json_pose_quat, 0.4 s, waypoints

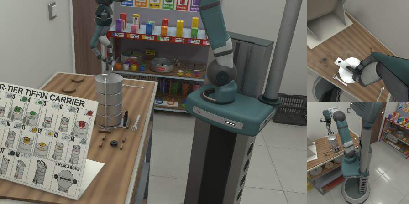R 293 -368 1198, -25 54 -81, 34 -73 -59, 0, tips 15 43 122, 21 54 124, 5 53 124. Base. Camera 1176 459 1620, -74 -51 -45, -59 80 6
{"arm": {"position": [0.293, -0.368, 1.198], "rotation": [0.303, -0.929, -0.204, 0.066], "gripper": 0.000, "thumb": [0.015, 0.043, 0.122], "index": [0.021, 0.054, 0.124], "middle": [0.005, 0.053, 0.124]}, "base": [0.000, 0.000, 0.000]}

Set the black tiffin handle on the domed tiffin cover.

{"arm": {"position": [0.293, -0.368, 1.194], "rotation": [0.303, -0.928, -0.205, 0.066], "thumb": [0.015, 0.044, 0.121], "index": [0.020, 0.052, 0.123], "middle": [0.005, 0.052, 0.123]}}
